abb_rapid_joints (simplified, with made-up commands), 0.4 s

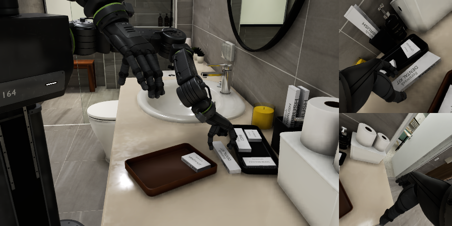R joints 134 14 -113 100 -87 68 -95, 506 22 1088, 0 0 -100, 100 0 0, 81, tips 13 -10 103, 18 89 104, 3 90 105, -11 90 102, -24 88 86. L joints 80 64 -101 108 42 -79 104, 514 364 814, -1 0 -100, -66 -75 0, 46, tips 13 -10 104, 20 -68 105, 5 -69 106, -8 -34 55, -18 -33 50. Torso joints 660. Camera 877 -356 1249, -57 73 -38, 78 62 1
T_ROB_R: MoveAbsJ [133.9,13.8,-113.4,100.5,-87.1,67.5,-95.2], v10, fine, tool0;
T_ROB_R: g_MoveTo 80.6;
T_ROB_R: Set_thumb [12.5,-10.3,103.3];
T_ROB_R: Set_index [17.8,89.0,104.3];
T_ROB_R: Set_middle [3.3,89.6,105.3];
T_ROB_R: Set_ring [-10.6,89.9,102.2];
T_ROB_R: Set_little [-23.7,87.8,85.8];
T_ROB_L: MoveAbsJ [79.8,64.3,-100.9,107.7,41.6,-79.0,104.1], v10, fine, tool0;
T_ROB_L: g_MoveTo 46.4;
T_ROB_L: Set_thumb [12.8,-9.5,104.5];
T_ROB_L: Set_index [19.6,-68.3,105.2];
T_ROB_L: Set_middle [5.4,-68.7,105.6];
T_ROB_L: Set_ring [-8.3,-34.0,55.2];
T_ROB_L: Set_little [-18.0,-33.0,50.0];
Set_torso [659.6];

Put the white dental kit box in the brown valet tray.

T_ROB_L: MoveAbsJ [77.9,63.6,-101.4,106.4,40.0,-77.2,105.1], v40, fine, tool0;
T_ROB_L: g_MoveTo 45.9;
T_ROB_L: Set_thumb [12.8,-9.6,104.5];
T_ROB_L: Set_index [19.5,-68.0,105.2];
T_ROB_L: Set_middle [5.4,-68.0,105.8];
T_ROB_L: Set_ring [-8.3,-33.9,55.3];
T_ROB_L: Set_little [-17.8,-33.1,50.1];
